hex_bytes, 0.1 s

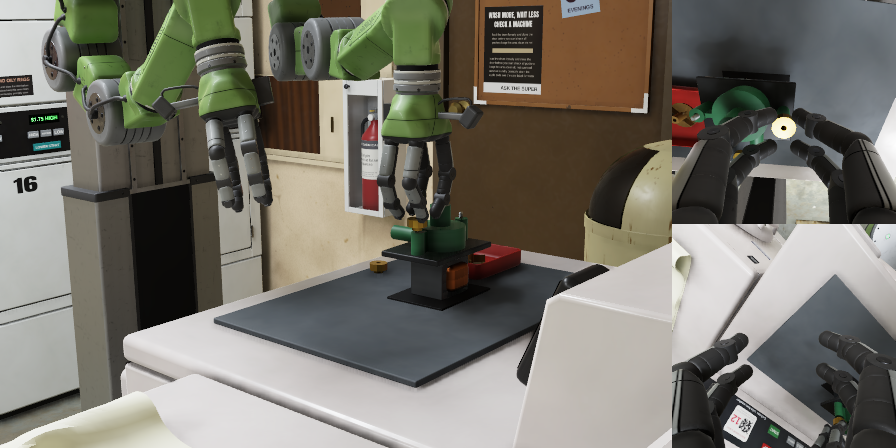R -110 200 1060, 18 95 -24, 1 25 97, 68, tips 18 -42 147, 18 42 147, -18 42 146, -18 -42 147. L 101 239 1156, 0 100 0, -62 0 -78, 14, tips 19 15 147, 18 -15 147, -18 -15 147, -18 15 147. Base. Camera 378, 0 22 98, 100 2 0

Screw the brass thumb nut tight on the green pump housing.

8008008008008008007518008008008008008008008008008008008007FB7FF8028027FE558E47800800800800800800800800800800800800800800800
